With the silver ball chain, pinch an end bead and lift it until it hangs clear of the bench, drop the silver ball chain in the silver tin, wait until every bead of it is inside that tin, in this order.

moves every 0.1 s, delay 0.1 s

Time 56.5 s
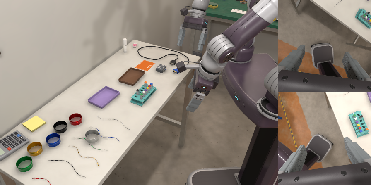C537 R556637520480590461426512566094e623547527 L545641435478595523519481596094e613547434

hold
L497501502500500501500
L493504505500501502500
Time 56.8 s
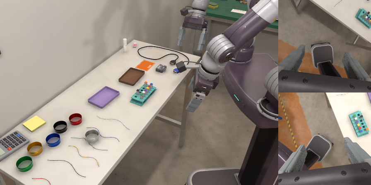C537 R556637520480590461426512566094e623547527 L545642436477595523519481596094e612547434

R500499500 L483511511500503504500
L472518518500504506460
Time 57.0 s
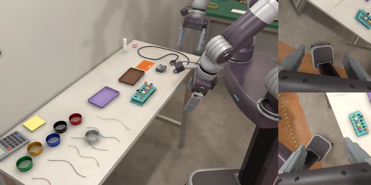C537 R556637520480590461426512566094e623547527 L541644438475594523522482596094e609547433

L465523523501504508460
L463525524501505510462
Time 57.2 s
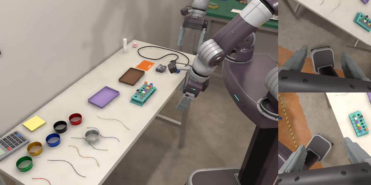C537 R556637520480590461426512566094e623547527 L534649443471593524526483595054e601549434

L463526523501505510500
L464526523501505510500
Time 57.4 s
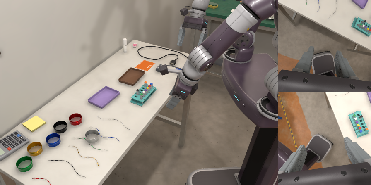C537 R556637520480590461426512566094e623547527 L525655448466591526531485594044e592553434

L465526523500505510500
L466528523500505510500
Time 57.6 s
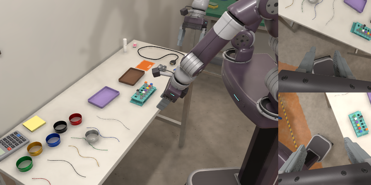C537 R556637520480590461426512566094e623547527 L517661453462588527535487593044e584558436

L466529522501505510500
L467530521501505510500
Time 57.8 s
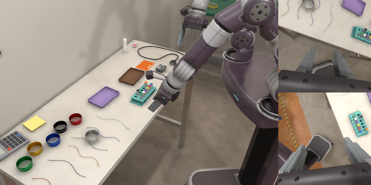C537 R556637520480590461426512566094e623547527 L510668458457585529540489591044e577565438

L469531521501505511500
L470533520501505511500
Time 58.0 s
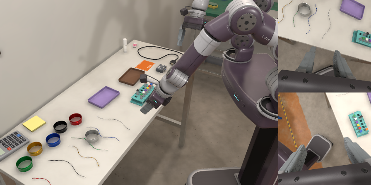C537 R556637520480590461426512566094e623547527 L503675462452582531544492589044e573574440

L473535518501505510500
L475538517501505510500
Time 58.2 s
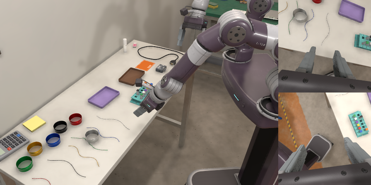C537 R556637520480590461426512566094e623547527 L496683466448579534548494587044e569584442

L480536513501504510500
L486532509501503508500
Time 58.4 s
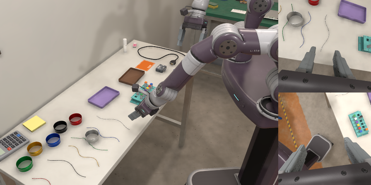C537 R556637521480590461426512566094e623547527 L491692469445575536551497586044e567595443

L492522506500502506500
L496512503500501504500
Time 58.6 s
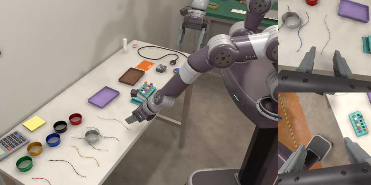C537 R556637520480590461426512566094e623547527 L489697471442573537553499585044e566602444

L499504501
hold
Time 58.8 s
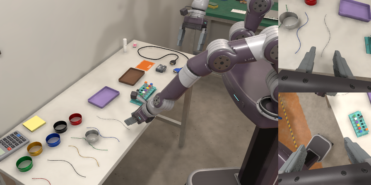C537 R556637520480590461426512566094e623547527 L489699471442572537553500585044e566604444

hold
hold
hold
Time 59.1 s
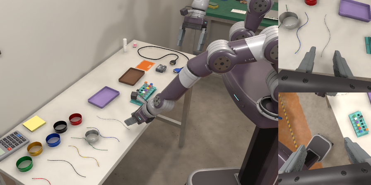C537 R556637520480590461426512566094e623547527 L489699471441572537553500585044e566604444

hold
L502498499
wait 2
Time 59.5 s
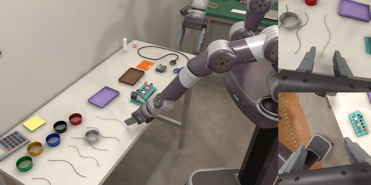C537 R556637520480590461426512566094e623547527 L489698471441572537553500585044e567604444

L500501500500501500476
L498507501
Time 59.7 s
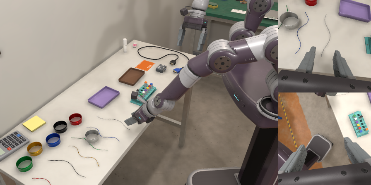C537 R556637520480590461426512566094e623547527 L489698471441572537553500585039e566604444

L495514502
L494522502
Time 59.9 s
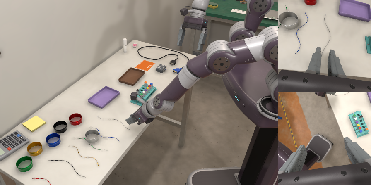C537 R556637520480590461426512566094e623547527 L488701471442572537554500584020e565607444

L494526502501500501500
L497519501
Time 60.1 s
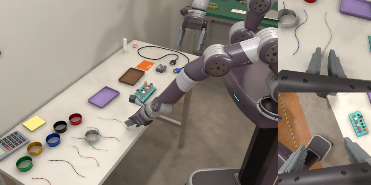C537 R556637520480590461426512566094e623547527 L486706472442572538554500584020e563613444

L500509500
L501502499
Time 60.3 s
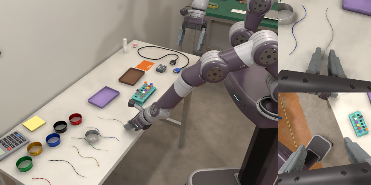C537 R556637520480590461426512566094e623547527 L485710472441572538554499584020e563615444

hold
hold
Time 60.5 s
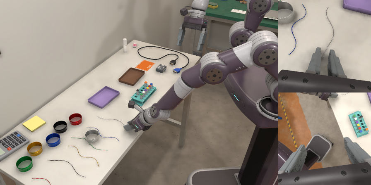C537 R556637520480590461426512566094e623547527 L486710472441571538554500584020e563615444

hold
L500500500
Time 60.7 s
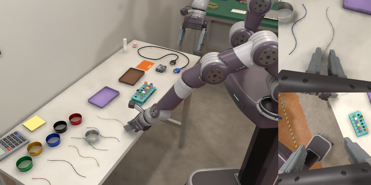C537 R556637520480590461426512566094e623547527 L486710472441571538554500584020e563615444

L501501500
L501501500
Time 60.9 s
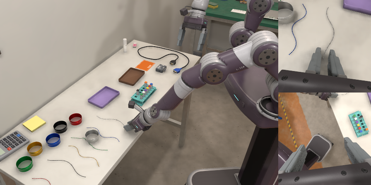C537 R556637520480590461426512566094e623547527 L485711472441571538554500584020e563616444

L501501500
L501502500
